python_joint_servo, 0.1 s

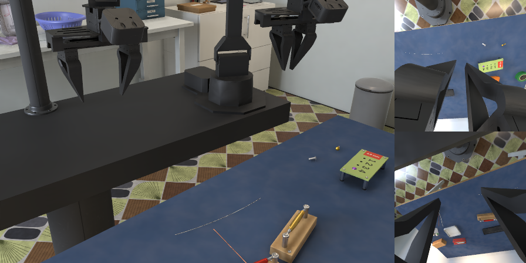R joints 64 35 41 -1 106 66, 287 -20 1042, 0 -4 -100, 4 100 -4, 66. L joints 24 0 92 1 89 6, 383 323 1049, -2 -1 -100, 30 95 -1, 16. Camera 857 -257 1268, -71 54 -45, 60 80 0
right.servo_j([1.109, 0.613, 0.708, -0.014, 1.858, 1.144])
right.gripper.move(0.066)
left.servo_j([0.420, -0.004, 1.598, 0.014, 1.561, 0.111])
left.gripper.move(0.016)

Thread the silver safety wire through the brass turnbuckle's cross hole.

right.servo_j([1.109, 0.613, 0.708, -0.015, 1.860, 1.144])
left.servo_j([0.496, 0.070, 1.575, 0.004, 1.506, -0.062])
